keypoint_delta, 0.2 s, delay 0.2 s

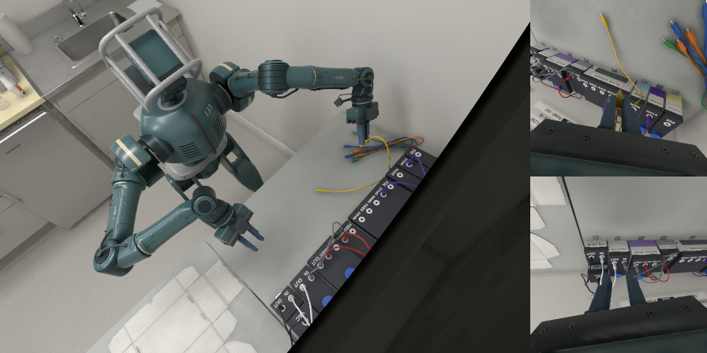R -177 798 299, 49 82 -28, 50 0 87, 25. L 191 820 648, 2 84 -53, 74 35 58, 11. Base. Camera 1039, -16 82 54, 98 19 0

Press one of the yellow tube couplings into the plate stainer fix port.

R500500500 L529559417558463472568483489
